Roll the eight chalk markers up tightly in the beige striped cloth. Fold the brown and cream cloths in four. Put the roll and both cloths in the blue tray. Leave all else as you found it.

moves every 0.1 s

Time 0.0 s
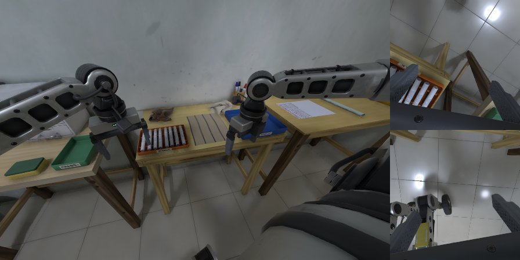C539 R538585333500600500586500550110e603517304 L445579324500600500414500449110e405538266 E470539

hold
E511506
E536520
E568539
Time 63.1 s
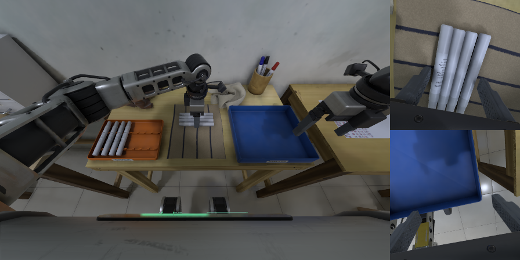C556 R586578300500600500600500500110e627510242 L501605336500600500499500400073e436552304 E500556

L500484500
hold
hold
hold
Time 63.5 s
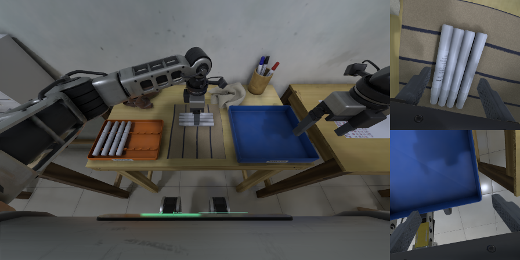C556 R586578300500600500600500500110e627510242 L501602336500600500499500400073e436550305 E500556

L489496499500508500497
L478491499500515500496
L473489499500518499500
L474490498499519500497
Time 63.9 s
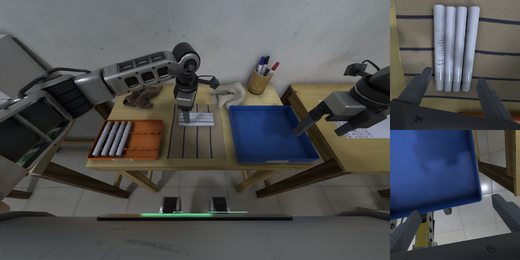C556 R586578300500600500600500500110e627510242 L494599336500600500482501402069e428548304 E500556

L473491497500519500500
L473492497500519500497
L473494496500518500500
L474495496499518501497
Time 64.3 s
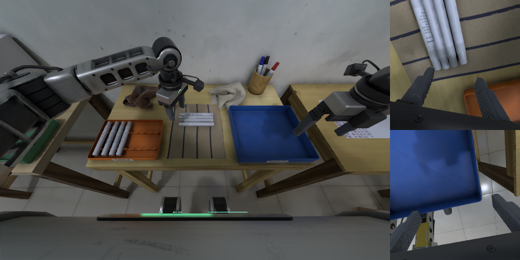C556 R586578300500600500600500500110e627510242 L481595334500600501452501412060e417546302 E500556

L474497495499519501500
L474498495500519500497
L474499494500517500500
L474499494500516500497
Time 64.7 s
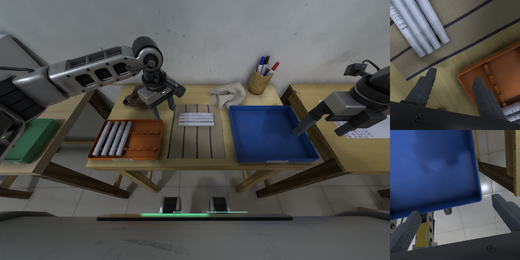C556 R586578300500600500600500500110e627510242 L469594332500600500430500428054e407544298 E500556

L474500493500517500500
L474501491500517500497
L474502489499516500500
L474502488499516500497
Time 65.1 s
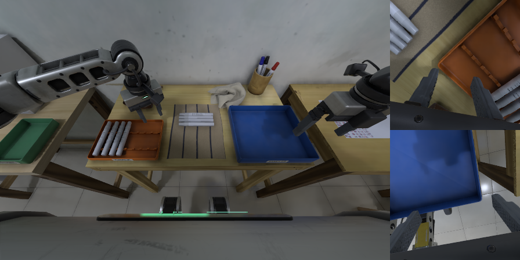C556 R586578300500600500600500500110e627510242 L458594328500600500415500448048e398542291 E500556

L475502488500517500500
L475503487500517501497
L474503485500516501500
L474504484500516500497
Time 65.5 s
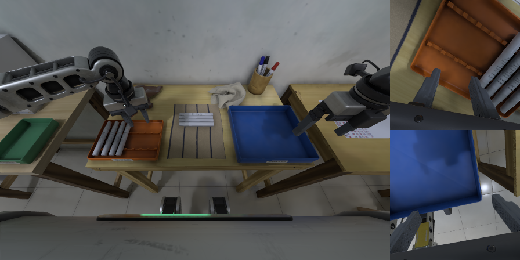C556 R586578300500600500600500500110e627510242 L449595323500600500405500468045e388541283 E500556

L474505484500517500500
L474506483500517500497
L475507482499516500500
L476507482499515500497
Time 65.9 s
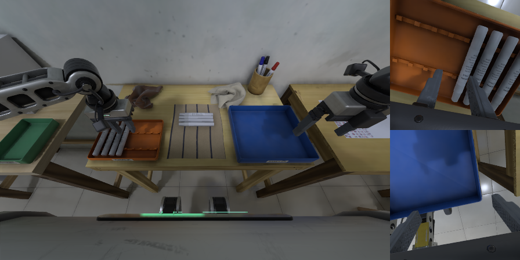C556 R586578300500600500600500500110e627510242 L436598314500600500400500495036e380539272 E500556

L485505489500510500500
L495502496500503500497
L500500500
L500500501500500501497
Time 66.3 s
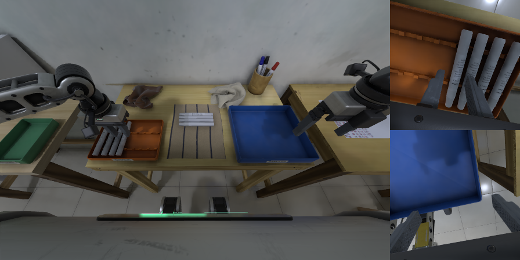C556 R586578300500600500600500500110e627510242 L434599312500600500400500501030e377538267 E500556

hold
L500500500500500500497
hold
L500500500500500500497
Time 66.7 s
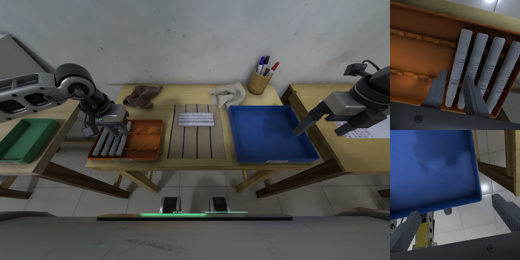C556 R586578300500600500600500500110e627510242 L434599312500600500400500501024e378538267 E500556

hold
L500500500500500500497
hold
R500502499500502501500
